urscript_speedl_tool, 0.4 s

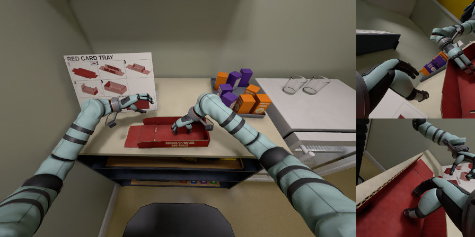R 19 480 318, 1 100 -1, -100 1 0, 44, tips 12 11 105, 17 67 105, 3 68 105. L -141 383 400, 66 70 26, -61 71 -36, 45, tips 13 -8 105, 18 -65 105, 4 -65 105. Base. Head 1 42. Camera 504, 0 76 65, 100 0 0

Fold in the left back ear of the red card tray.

speedl(in_tool([0.001, 0.000, 0.033, 0.00, 0.00, 0.00]), a=5) # right
rq_move(115) # right
set_thumb([0.000, 0.000, 0.000]) # right
set_index([0.000, 0.000, 0.000]) # right
set_middle([0.000, 0.000, 0.000]) # right
speedl(in_tool([-0.037, 0.037, 0.004, 0.23, 0.13, 0.32]), a=5) # left
rq_move(156) # left
set_thumb([0.001, -0.020, -0.003]) # left
set_index([0.000, 0.013, 0.000]) # left
set_middle([0.000, 0.009, -0.001]) # left
set_base([0.000, 0.000, 0.000])
set_head([0.00, 0.00])
